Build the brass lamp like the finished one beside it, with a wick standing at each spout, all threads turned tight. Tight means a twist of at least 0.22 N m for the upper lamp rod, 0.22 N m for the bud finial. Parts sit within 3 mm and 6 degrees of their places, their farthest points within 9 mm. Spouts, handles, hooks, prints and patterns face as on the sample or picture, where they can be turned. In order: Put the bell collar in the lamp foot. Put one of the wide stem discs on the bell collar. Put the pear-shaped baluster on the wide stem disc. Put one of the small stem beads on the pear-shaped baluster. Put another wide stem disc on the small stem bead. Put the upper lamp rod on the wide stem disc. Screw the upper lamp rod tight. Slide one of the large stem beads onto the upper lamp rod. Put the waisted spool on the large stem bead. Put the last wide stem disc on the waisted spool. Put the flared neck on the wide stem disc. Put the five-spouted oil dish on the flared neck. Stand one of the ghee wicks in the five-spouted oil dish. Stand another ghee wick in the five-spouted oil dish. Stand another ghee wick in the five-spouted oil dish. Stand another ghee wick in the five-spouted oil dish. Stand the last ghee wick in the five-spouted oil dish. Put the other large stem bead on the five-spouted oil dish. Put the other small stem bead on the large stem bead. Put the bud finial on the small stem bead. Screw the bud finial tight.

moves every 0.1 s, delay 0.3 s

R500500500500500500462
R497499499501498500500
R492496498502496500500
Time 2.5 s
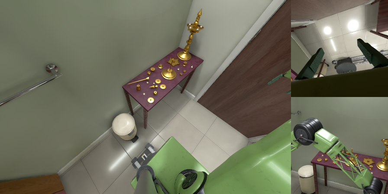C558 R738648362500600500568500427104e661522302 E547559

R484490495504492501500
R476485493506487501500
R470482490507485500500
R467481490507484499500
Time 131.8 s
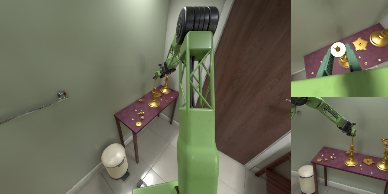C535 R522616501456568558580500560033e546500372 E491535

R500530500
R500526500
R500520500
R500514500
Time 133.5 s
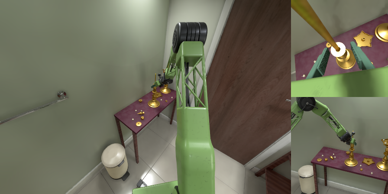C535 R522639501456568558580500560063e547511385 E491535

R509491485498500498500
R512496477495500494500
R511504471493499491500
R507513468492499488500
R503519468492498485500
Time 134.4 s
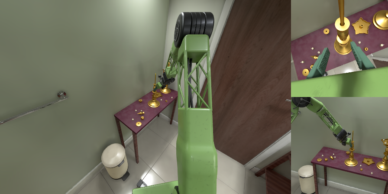C535 R528641484469582549578492562063e545503376 E491535

R493515479498497490500
R492515480500496490500
R490515481501495491500
R489515481501495492500
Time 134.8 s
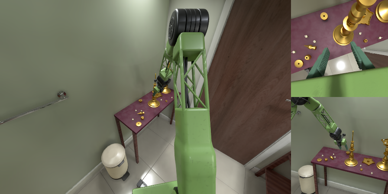C535 R526648473484589544572481566063e538502374 E491535

R490514481501495493500
R491512485501496495500
R493509489501497497500
R493508491501496499500
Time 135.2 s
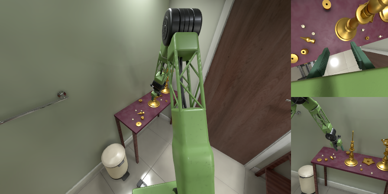C535 R521655465493590544564470571063e532502373 E491535

R493507491501496499500
R493508491502496500500
R493507491502497500500
R492508490502496499500
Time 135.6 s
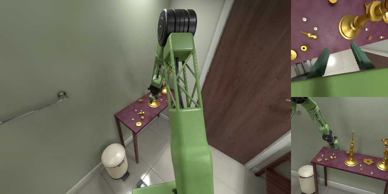C535 R518659459496589545558466574063e528502373 E491535

R489509488501495499500
R486512486501494500500
R484515482502493501500
R482515481502492502500
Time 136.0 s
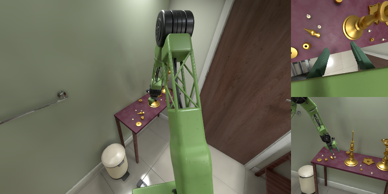C535 R514662455495588547554463576063e526503374 E491535

R479516478501491505500
R476518476500490507500
R474520474499489509500
R473521472497489512500
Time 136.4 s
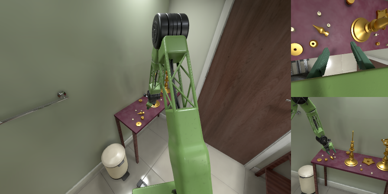C535 R508668448489587548546462580063e522505376 E491535

R473520472495490513500
R475519473494490514500
R476517473492491514500
R479516475491492513500
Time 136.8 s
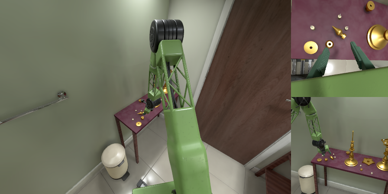C535 R496676437470585544538468587063e520510382 E491535

R480514478491492512500
R484512481491493511500
R488509485493494508500
R492506490495496505500
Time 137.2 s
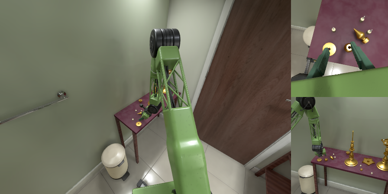C535 R486684425449581529530485594063e521518390 E491535

R495503495497498503500
hold
hold
hold
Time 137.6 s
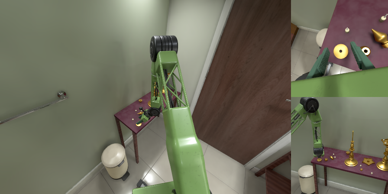C535 R480688418437576516523499597063e521525396 E491535

hold
hold
R500501501
hold
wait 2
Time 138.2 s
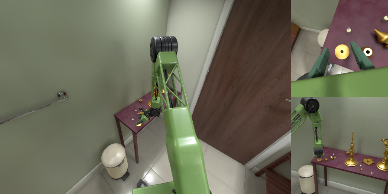C535 R479688417436575515522500597063e522525397 E491535

R500505500
R500512500
R500518500
R500520500
R500517500
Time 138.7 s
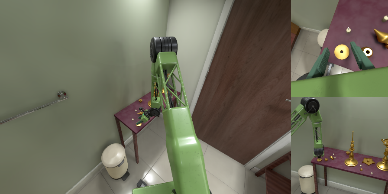C535 R479689418436575515522500597063e521526398 E491535

R500511500
R501505500
hold
hold
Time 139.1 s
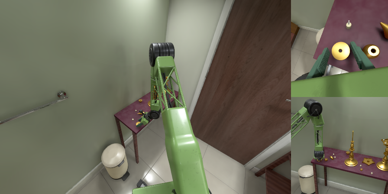C535 R479697417436575515522500598063e520534403 E491535

hold
R500500500500500500490
R500500500500500500490
R500500500500500500460
R500500500500500500460
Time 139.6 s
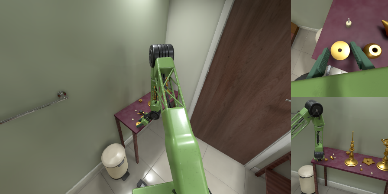C535 R479698418436575515522500597063e521535404 E491535

R500500500500500500490
R500500500500500500490
R500500500500500500490
hold
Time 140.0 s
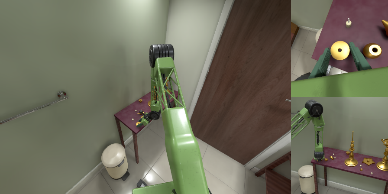C535 R479698418436575515522500597055e521535404 E491535

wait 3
R500492501
R502481503500500501500
R507468510501502503500
R513460518501503505500
R516456524501503507500
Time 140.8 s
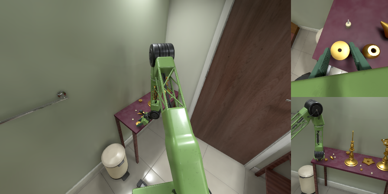C535 R479696418436575515522500597055e521534403 E491535

R519455528501503508500
R520456529501503508500
R520455529501502507500
R520456529500501506500
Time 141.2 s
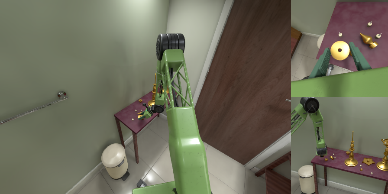C535 R485679426431570518526501596055e529522395 E491535

R520456528501501505500
R520457528501501504500
R520457528501500504500
R520457528
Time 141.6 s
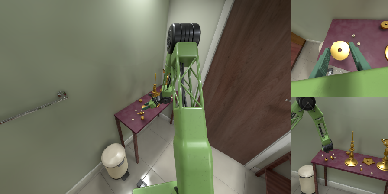C535 R494659439425563520528503596055e541512386 E491535

R521457528501499502500
R521457528
R521458529500499500500
R520458528500498498500
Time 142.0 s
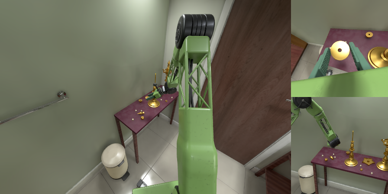C535 R503640451422559521528503596055e548505378 E491535

R521459528500498497500
R520459529500499497500
R519460531500499496500
R517462534500499495500
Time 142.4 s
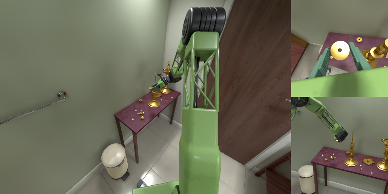C535 R513622464423561518525503597055e553501372 E491535

R515464537500499494500
R510468539500499493500
R505473540500499492500
R500482536500499493500
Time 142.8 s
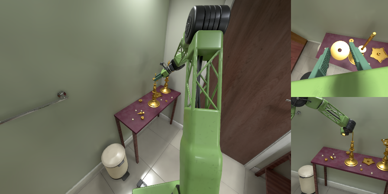C535 R521604478427566516524502597055e555500371 E491535

R497491529500500495500
R497502519
R498508509500500499500
R499508503
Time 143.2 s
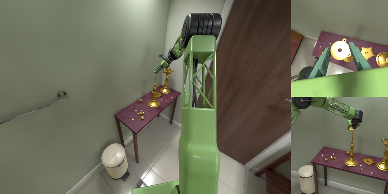C535 R523594494435574514522500598055e554505377 E491535

hold
hold
hold
R501500500
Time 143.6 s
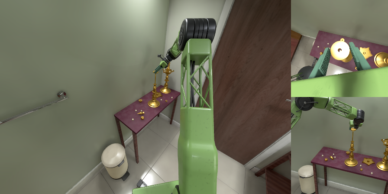C535 R522597498436575514522500598055e553508381 E491535

R501502500
R501504500
R500504500
R500504500
R500504500
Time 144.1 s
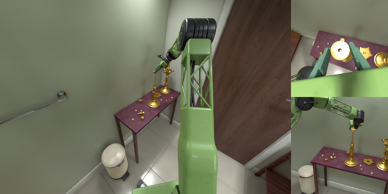C535 R522597498436575514522500598055e553508381 E491535

R500504500
R500504500
R500504500
R501503500
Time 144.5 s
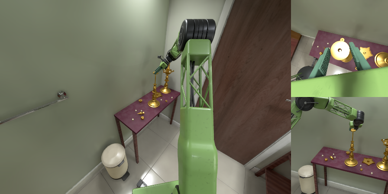C535 R522599498436575514522500598055e553509382 E491535

hold
R500500499
hold
hold
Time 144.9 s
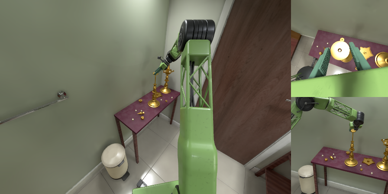C535 R522601498436575514522500598055e553509382 E491535

hold
R500506500
R500514500
R500523501
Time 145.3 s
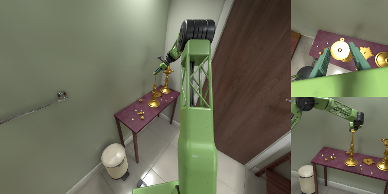C535 R522601498436575514522500598055e553509382 E491535

R500527500
R501529500
R501529500
R500529500
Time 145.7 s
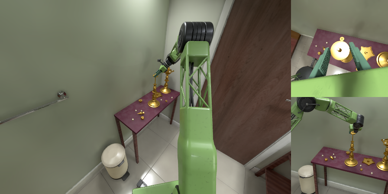C535 R522609498436575514522500598055e553511384 E491535

R500529500
R500523500
R500518500
R500513500
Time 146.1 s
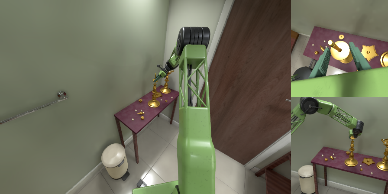C535 R522622498436575514522500598055e554516389 E491535

R501509500
hold
R500500500
hold
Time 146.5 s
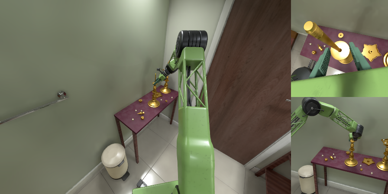C535 R522630498436575514522500598055e554519392 E491535

hold
R500500500500500500510
R500500500500500500508
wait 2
R503497499
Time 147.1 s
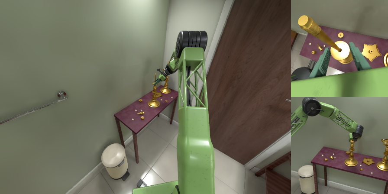C535 R522630498436575514522500598058e554519392 E491535

R507491497
R511486491500502501500
R513484481500504503500
R509487470500507505500
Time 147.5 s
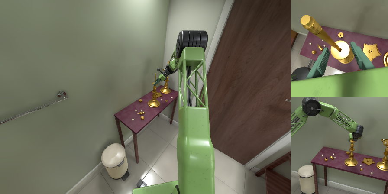C535 R523629498436575514522500598063e554519392 E491535

R502494461500511507500
R492506461499513508500
R482519468498513508500
R473530479498512506500
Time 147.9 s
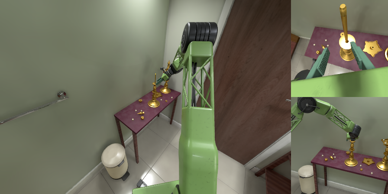C535 R527623488433571520530501595063e557511384 E491535

R469536489498511504500
R467540497498509502500
R467542503498507501500
R467541506498506500500
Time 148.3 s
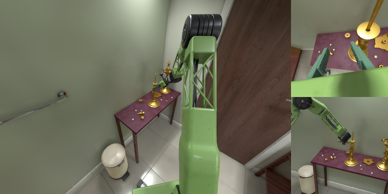C535 R518633476431565533548507587063e555505378 E491535

R467541508498506499500
R468541511499507498500
R470540515499507497500
R471539520500508497500
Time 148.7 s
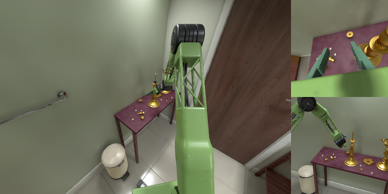C535 R504651477434565538557511581063e546513387 E491535

R473538526501508497500
R477536531502508496500
R481533537502509496500
R484528539503509497500
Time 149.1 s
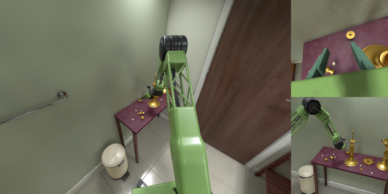C535 R490669485441568544566509574063e534524397 E491535

R489522539503509497500
R494515533503507498500
R496509524503505499500
R499504514
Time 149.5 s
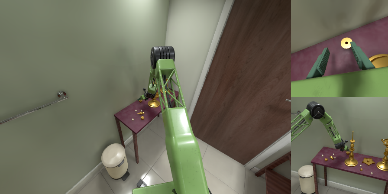C535 R482683500451569553575503566063e523538407 E491535

R500500506
hold
hold
hold
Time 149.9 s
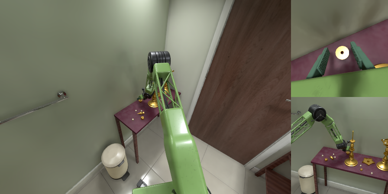C535 R481686509455568558579500561063e519546411 E491535

hold
R500505500500500500491
R500511500
R500518501
R500520500
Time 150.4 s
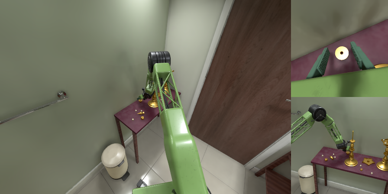C535 R481686509456568558579500561063e519546411 E491535

R500517500
R500510500
R500506500
hold
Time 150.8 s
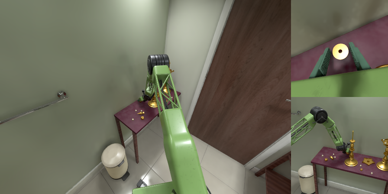C535 R481694509456568558579500561054e518551414 E491535

hold
hold
R500500500500501500460
R500500500500501500460
R500500500500500500460
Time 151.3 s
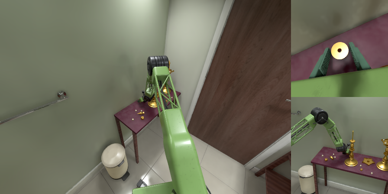C535 R481696510456568558579500561054e518553416 E491535

R501500500500500500490
R501500500500500499490
R500500500500500499490
hold
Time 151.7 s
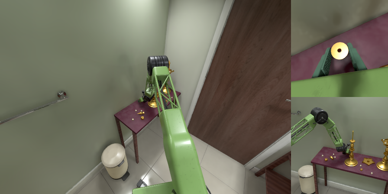C535 R481696510456568558580500560045e518553415 E491535

hold
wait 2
R500492500
R501482498
R503468494500499501500
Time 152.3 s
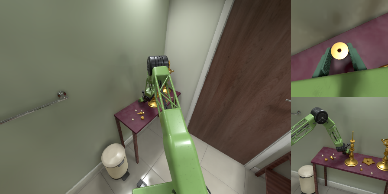C535 R481696510456569558580500560045e518553415 E491535

R505458490499498502500
R507452486499498503500
R507451484499498503500
R507451483499498503500
